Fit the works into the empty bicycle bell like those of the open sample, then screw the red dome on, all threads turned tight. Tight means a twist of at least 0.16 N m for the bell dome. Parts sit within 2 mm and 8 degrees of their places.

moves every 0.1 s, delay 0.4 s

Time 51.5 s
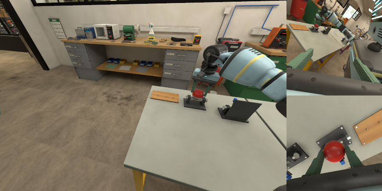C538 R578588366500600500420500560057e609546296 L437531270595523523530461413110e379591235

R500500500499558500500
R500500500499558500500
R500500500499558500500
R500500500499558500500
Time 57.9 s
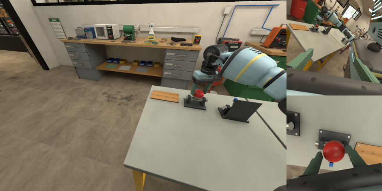C538 R578588366500600501401500484057e609544295 L437530270595523523530461413110e379591235

R500500500499552500500
R499500500499558500500
R499500500500560500500
R499500500499560500500
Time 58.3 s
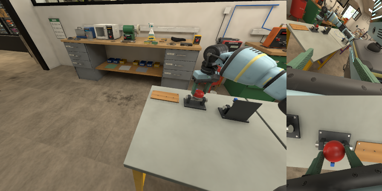C538 R578588366500600500400500507057e609544296 L437530270595523523530461413110e379591235

R499500500499560500500
R499500500499561500500
R499500500499559500500
R499500500499560500500
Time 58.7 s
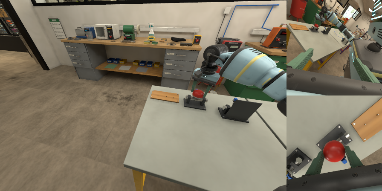C538 R578588366500600501441499581057e609545296 L437530270595523523530461413110e379591235

R499499500499560500500
R499499500498560501500
R499499501499559501500e498498501
R499500501499559501500
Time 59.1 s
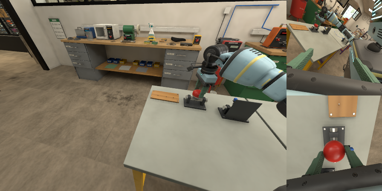C538 R578588366500600501526499596057e609546296 L437530270595523523530461413110e379591235

R499500501499560501500
R499500501499560501500
R499499501500560501500
R499499501500560501500
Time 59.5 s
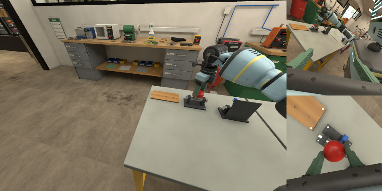C538 R578589366501600501591499541057e609546296 L437531270595523523530461413110e379591235

R499499501500560501500
R500499501500559501500
R500499501500559500500
R500499501500560500500e501498499
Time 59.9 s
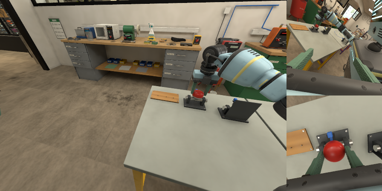C538 R578589366501600500589499454057e608547296 L437531270595523523530461413110e379591235

R500499501500560500500
R500499501500561500500
R500499501500558500500
R499500501499554500500
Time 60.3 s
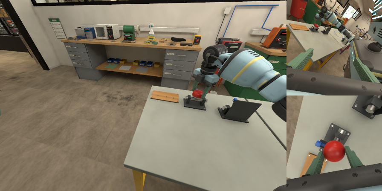C538 R578589366500600500522500402057e609548296 L437531270595523523530461413110e379591235

R499500501500542500500
R500500500500522500500
hold
hold
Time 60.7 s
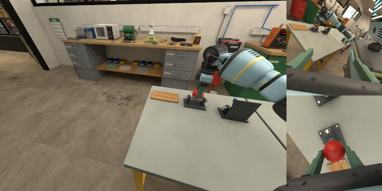C538 R578589367500600500443500418058e608548296 L437531270595523523530461413110e379591235

hold
R501500499500501500521
hold
hold
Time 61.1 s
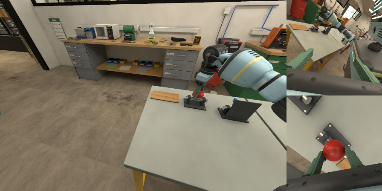C538 R578589367500600501429500430057e608548296 L437531270595523523530461413110e379591235

hold
R499496501
R499487500
R500478497504498498500
R500472491512493495500
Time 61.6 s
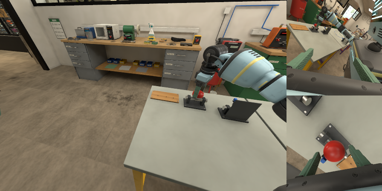C538 R578589366500600501428501431078e609548296 L437531270595523523530461413110e379591235

R499471485519488492500
R498475479522486492500
R498481476522487493500
R498483475522487495500
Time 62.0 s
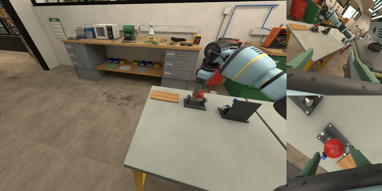C538 R578582366502600505430505429078e612545294 L437531270595523523530461413110e379591235

R497483476520488496500
R497486479516491497500
R498490485510494499500
R499495493504497500500
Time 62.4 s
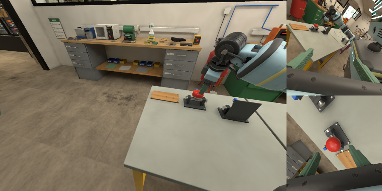C538 R577572357509592539447537424078e627545281 L437531270595523522530461413110e379591235

R499499499
hold
hold
hold
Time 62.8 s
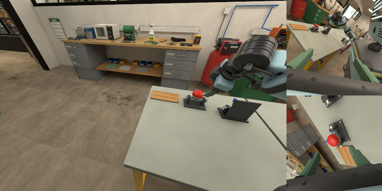C538 R576566349506582558457554428078e633545273 L437531270595523522530461413110e379591235

hold
hold
hold
hold
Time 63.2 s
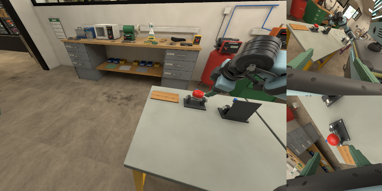C538 R576566349505582558457554428078e633545274 L437531270595523523530461413110e379591235

hold
hold
hold
hold
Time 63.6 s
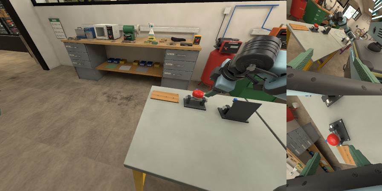C538 R576566349505582557457554428078e633545274 L437531270595523523530461413110e379591235

hold
hold
hold
hold
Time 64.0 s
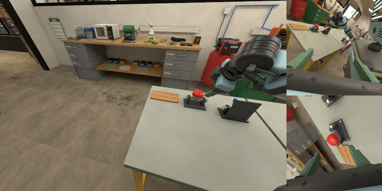C538 R576566349505582557457554428078e633545274 L437531270595523523530461413110e379591235

done
